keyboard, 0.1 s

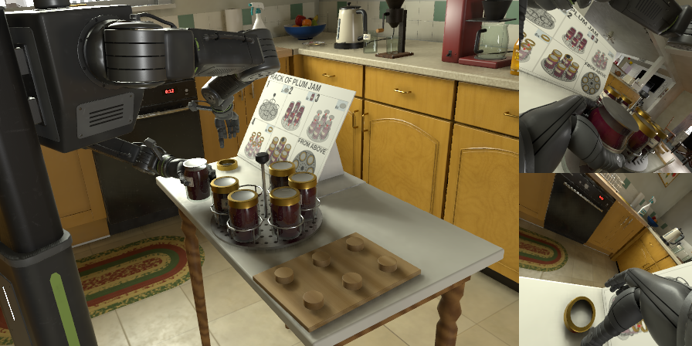R -137 438 1320, 0 100 -2, 10 2 100, 81, tips 13 -8 104, 18 86 105, 3 86 106, -11 86 102, -24 86 87. L -186 455 1064, 40 18 -90, -91 2 -41, 54, tips 12 -4 104, 17 -70 105, 3 -71 105, -12 -73 102, -24 -75 91. Base. Camera 532, -3 39 92, 100 7 0

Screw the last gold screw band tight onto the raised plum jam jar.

R> f2 x1 L> x15
